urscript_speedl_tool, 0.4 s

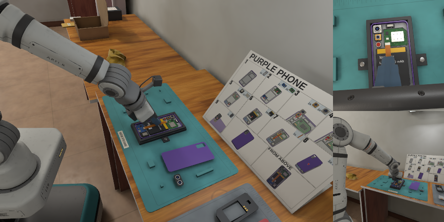R -4 481 497, 49 84 24, 43 0 -90, 0. Base. Camera 513, 4 66 75, 100 -6 0

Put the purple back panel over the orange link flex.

speedl(in_tool([0.015, 0.001, -0.023, 0.00, 0.00, 0.00]), a=5)
rq_move(252)
set_base([0.000, 0.000, 0.000])
